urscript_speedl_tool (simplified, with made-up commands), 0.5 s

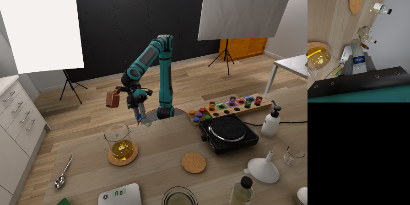R -115 492 567, 21 50 -84, 67 -70 -25, 31. Base. Camera 1603, -7 59 81, 99 12 0

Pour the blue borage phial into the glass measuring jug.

speedl(in_tool([0.208, 0.124, -0.024, 0.05, 0.08, -0.69]), a=5)
rq_move(255)
set_base([0.000, 0.000, 0.000])
